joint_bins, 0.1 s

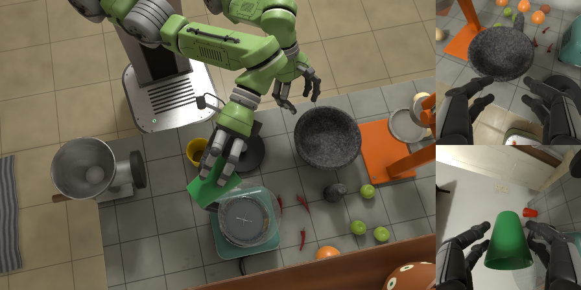R joints -39 47 39 30 72 113 13, 705 6 1303, 68 -67 -31, -39 4 -92, 60, tips 18 -38 147, 18 38 146, -18 38 146, -18 -39 146. L joints 14 -18 55 96 141 117 -130, 551 312 1089, 60 14 -79, 23 -97 0, 50, tips 18 33 147, 18 -33 147, -18 -33 147, -18 33 146. Torso joints 790. Camera 853 -33 2043, -26 9 -96, 33 94 0

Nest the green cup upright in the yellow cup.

128 123 135 133 131 140 125 120 128 128 128 128 128 128 128 128 128 128 128 128 128 128 129 128 128 129 128 101 128 128 128 128 128 128 128 128 128 128 128 128 127
